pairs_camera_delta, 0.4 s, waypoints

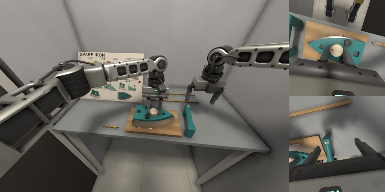R 265 24 463, 0 79 61, 100 3 -5, 110. L 45 68 453, -3 93 37, -99 -6 8, 39. Base. Camera 417, 0 -79 -61

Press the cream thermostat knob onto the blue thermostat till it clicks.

R: position x=+0 y=+0 z=+1 rotation rx=-0.1 ry=+0.0 rz=+0.0 | L: position x=+0 y=+15 z=+12 rotation rx=-0.1 ry=-0.1 rz=+0.1 grip=-10 | base forward=+0 left=+0 turn_left=+0.0
